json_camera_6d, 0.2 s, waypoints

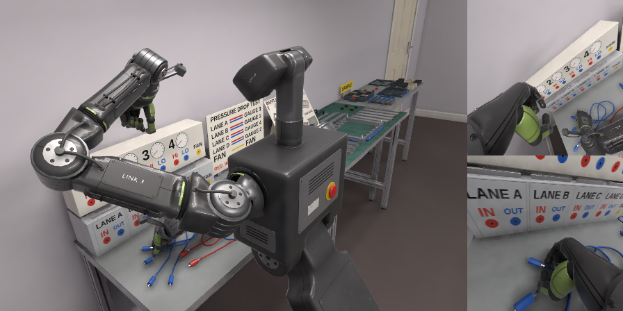R -280 330 1105, -39 87 29, -19 -39 90, 6, tips 17 32 106, 18 61 108, 6 43 74, -10 40 66, -22 39 59. L -248 -60 893, 7 91 42, 74 23 -63, 4, tips 17 -33 106, 18 -61 108, 6 -44 74, -10 -40 66, -22 -39 60. Base. Camera 738, -6 -91 -42
{"right": {"position": [-0.280, 0.330, 1.105], "rotation": [-0.899, -0.297, -0.321, -0.195, -0.385, 0.902], "gripper": 0.006, "thumb": [0.017, 0.032, 0.106], "index": [0.018, 0.061, 0.108], "middle": [0.006, 0.043, 0.074], "ring": [-0.010, 0.040, 0.066], "little": [-0.022, 0.039, 0.059]}, "left": {"position": [-0.248, -0.060, 0.893], "rotation": [0.665, -0.351, 0.659, 0.744, 0.233, -0.627], "gripper": 0.004, "thumb": [0.017, -0.033, 0.106], "index": [0.018, -0.061, 0.108], "middle": [0.006, -0.044, 0.074], "ring": [-0.010, -0.040, 0.066], "little": [-0.022, -0.039, 0.060]}, "base": [0.000, 0.000, 0.000]}

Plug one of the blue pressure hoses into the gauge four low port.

{"right": {"position": [-0.283, 0.334, 1.103], "rotation": [-0.896, -0.289, -0.336, -0.214, -0.382, 0.899], "gripper": 0.005, "thumb": [0.018, 0.032, 0.105], "index": [0.018, 0.061, 0.108], "middle": [0.006, 0.043, 0.074], "ring": [-0.010, 0.040, 0.066], "little": [-0.021, 0.039, 0.059]}, "left": {"position": [-0.249, -0.060, 0.893], "rotation": [0.665, -0.352, 0.659, 0.744, 0.232, -0.627], "gripper": 0.004, "thumb": [0.017, -0.033, 0.106], "index": [0.018, -0.061, 0.108], "middle": [0.006, -0.044, 0.074], "ring": [-0.010, -0.040, 0.066], "little": [-0.021, -0.039, 0.060]}, "base": [0.000, 0.000, 0.000]}
